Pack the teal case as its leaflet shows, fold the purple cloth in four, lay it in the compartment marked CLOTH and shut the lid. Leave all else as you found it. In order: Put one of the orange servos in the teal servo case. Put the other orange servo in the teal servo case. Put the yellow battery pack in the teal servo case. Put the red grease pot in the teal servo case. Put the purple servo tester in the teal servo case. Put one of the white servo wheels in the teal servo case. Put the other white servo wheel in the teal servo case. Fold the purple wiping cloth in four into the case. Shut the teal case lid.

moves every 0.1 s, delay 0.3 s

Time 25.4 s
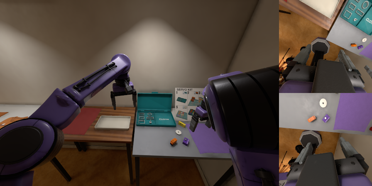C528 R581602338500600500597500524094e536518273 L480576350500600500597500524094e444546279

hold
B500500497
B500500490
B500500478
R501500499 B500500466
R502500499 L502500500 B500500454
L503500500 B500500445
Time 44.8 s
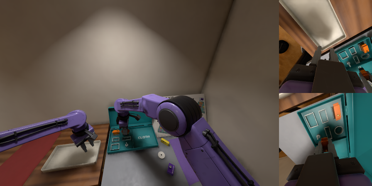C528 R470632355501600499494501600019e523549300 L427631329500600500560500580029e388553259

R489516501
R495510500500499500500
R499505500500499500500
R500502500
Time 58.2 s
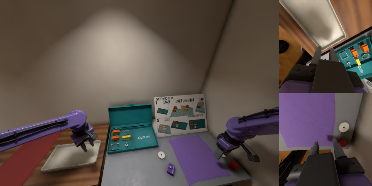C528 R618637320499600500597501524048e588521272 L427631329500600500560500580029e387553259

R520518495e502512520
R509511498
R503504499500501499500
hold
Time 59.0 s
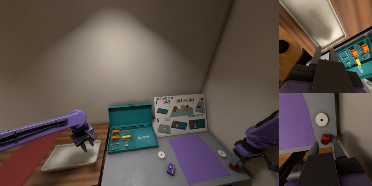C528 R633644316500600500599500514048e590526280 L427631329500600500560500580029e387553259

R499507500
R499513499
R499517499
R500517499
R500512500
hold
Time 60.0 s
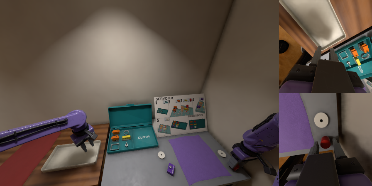C528 R633650316500600500599500514048e592529282 L427631329500600500560500580029e388553259

R500500500500500500460
R500500500500500500467
hold
R499491499
R500475499
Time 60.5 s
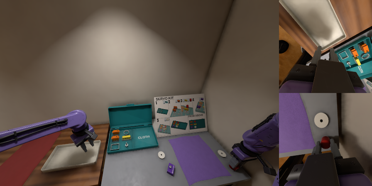C528 R632650316500600500599500514032e592529282 L427631329500600500560500580029e387553259

R495457501500499499500e470478492
R485444505500498499500e454474494
R467448510500496500500e445475497
R447463518500494500500
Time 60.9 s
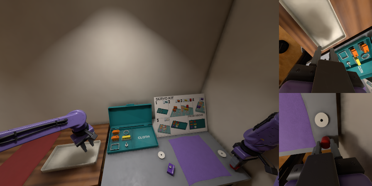C528 R632644316500600500599500514032e589526280 L427631329500600500560500580029e387553259

R432481524500492501500
R424494527500491501500
R420499527500490501500
R418501527500489501500
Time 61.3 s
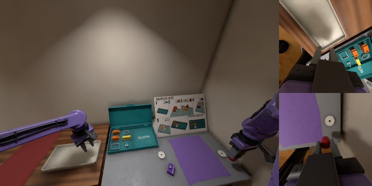C528 R620631320501600500598499520032e573519279 L427631329500600500560500580029e388553259

R418501527500488501500
R418501528500488501500e459501502
R418501528500487501500
R418501528500487501500
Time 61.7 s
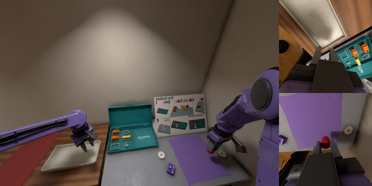C528 R595630329501600500595499531032e559517279 L427631329500600500560500580029e388553259

R418501528500486501500
R418501528500486501500
R418501528500486501500
R417501528500486501500
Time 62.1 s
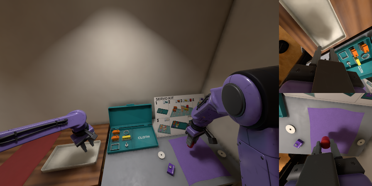C528 R570631338501600500590499543032e547519280 L427631329500600500560500580029e388553259

R417501528500486501500
R417501528500486501500e481515513
R417501528500486501500e486517516
R417500528501487501500e493519521
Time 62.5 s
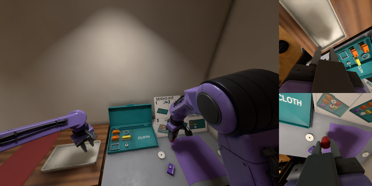C528 R544631346501600500582499557032e537522282 L427631329500600500560500580029e388553259

R418500528501488501500e491523524
R418500529501488501500e490527527
R418500529500489501500e488533530
R418500529500490501500e485541531
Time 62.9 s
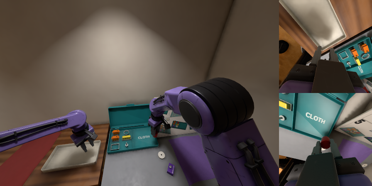C528 R519631355501600500573499568032e533528288 L427631329500600500560500580029e388553259

R420501528501491501500e484547531
R424503527501492501500e479556528
R434508523501494501500e479558524
R450516517501496501500e482555520
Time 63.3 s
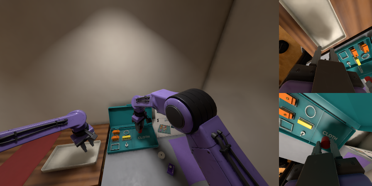C528 R494631364501600499565500576032e528540297 L427631329500600500560500580029e388553259

R468520511e489543514
R483518507501499501500
R492512504
R497507502
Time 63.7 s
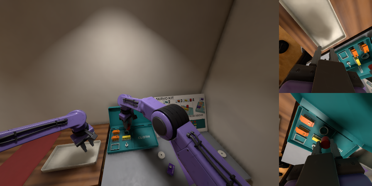C528 R476635370501600500560499580032e522557304 L427631329500600500560500580029e388553259

hold
hold
hold
hold
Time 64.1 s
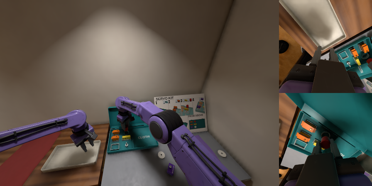C528 R474638371501600500560499580032e521561305 L427631329500600500560500580029e388553259

R500507501
R500514502500500501500
R500520502
R501521501
R501519500
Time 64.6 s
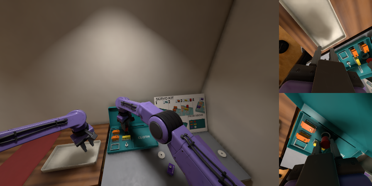C528 R474639371500600500560500580032e521562306 L427631329500600500560500580029e388553259

R501515500
R500513500
R500512500
R500509500
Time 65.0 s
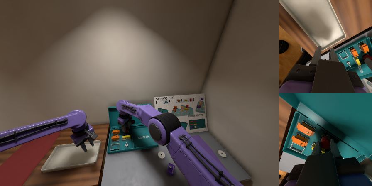C528 R474646371500600500560500580032e521565306 L427631329500600500560500580029e388553259

R500506500
hold
hold
hold
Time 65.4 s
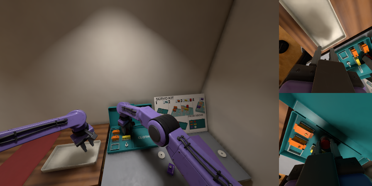C528 R474648372500600501560500580032e521567307 L427631329500600500560500580029e388553259

R500503500500500500514
hold
hold
hold
R500499500
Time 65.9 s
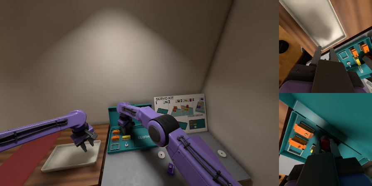C528 R474649372500600500560500580046e521567307 L427631329500600500560500580029e388553259

R502486499
R506471495500498500500
R520463485500490500500
R535465471500481500500
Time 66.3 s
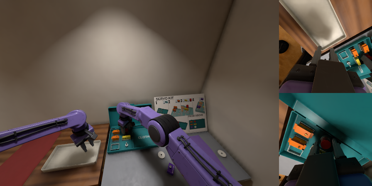C528 R474648371500600501560500580046e521567306 L427631329500600500560500580029e388553259

R549477459499472500500
R555487452499465500500
R556495451499461500500
R553498452499459499500
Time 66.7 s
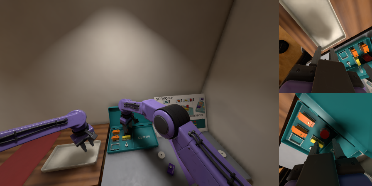C528 R482638365499600501547499588046e528548303 L427631329500600500560500580029e388553259

R550500454499458499500
R548500456499458499500
R548500458499458499500
R548500459499459499500
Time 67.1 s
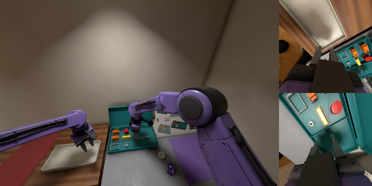C528 R499637350499600501507499600046e542532297 L427631329500600500560500580029e388553259

R548500459499459499500
R549500458499459499500
R552500456499459499500
R555501454499459499500
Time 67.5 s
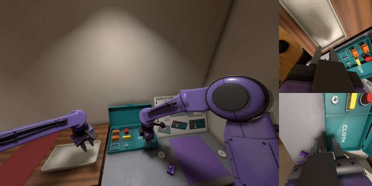C528 R514637338499600501463499593046e557525292 L427631329500600500560500580029e387553259

R556502453499462499500
R554505453500466499500
R544514461500474500500
R532522470500482500500
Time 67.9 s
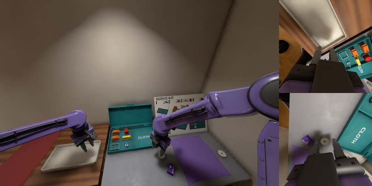C528 R531637324500600500427500569046e576522284 L427631329500600500560500580029e388553259

R518522482499490499500
R509516492499495499500
hold
hold
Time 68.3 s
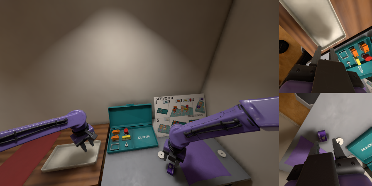C528 R542642314499600501413499549046e586523279 L427631329500600500560500580029e387553259

hold
hold
hold
R499509499
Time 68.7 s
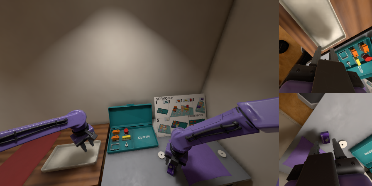C528 R543644313500600500412500548046e586524280 L427631329500600500560500580029e388553259

R498519497500501500500
R499525497
R499525498
R500517500
R500510500
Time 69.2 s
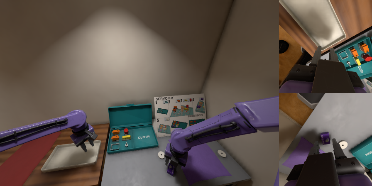C528 R543647312500600500412500548046e582525284 L427631329500600500560500580029e387553259

Re501502504
hold
hold
hold
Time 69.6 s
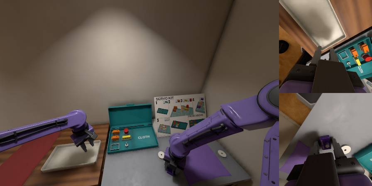C528 R543652312500600500413500549046e579526287 L427631329500600500560500580029e388553259

hold
R500500499500500500460
R500499499500500500460
R500500500500500500463
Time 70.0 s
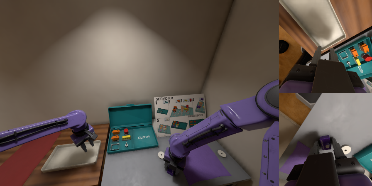C528 R543653312500600500413500549046e580526288 L427631329500600500560500580029e388553259

hold
R500491500
R500474500
R494457502500502500500
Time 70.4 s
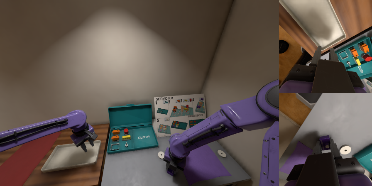C528 R543653312500600500413500549031e580526288 L427631329500600500560500580029e388553259

R485444505500505500500
R467449512500510500500
R447463520500516499500
R431481526499521499500
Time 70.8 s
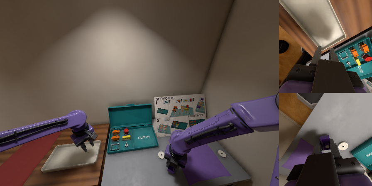C528 R542642313500600500414500550031e585523280 L427631329500600500560500580029e387553259

R421494529499524500500
R417499529500526501500
R416501529500528502500
R416501528501529502500
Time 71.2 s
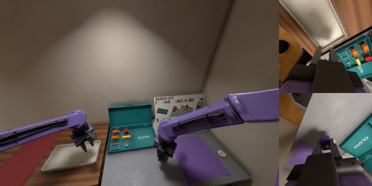C528 R524633320502600500425501566031e572520282 L427631329500600500560500580029e388553259

R416501529501530502500
R415501529501529501500
R415501530500528501500
R417502528500525501500
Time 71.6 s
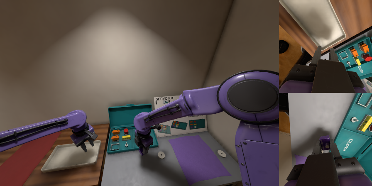C528 R499633329501600500448501586031e549524290 L427631329500600500560500580029e387553259

R420503527501522501500e446545514
R432508523501517501500e459547517
R448516517501512501500e472546519
R467521511501508501500e484537516
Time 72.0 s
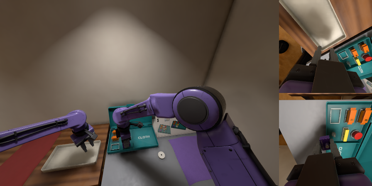C528 R473633338501600499474501597031e529535294 L427631329500600500560500580029e388553259

R482519506e492526512
R491513503e498516509
R496507501e502509507
hold
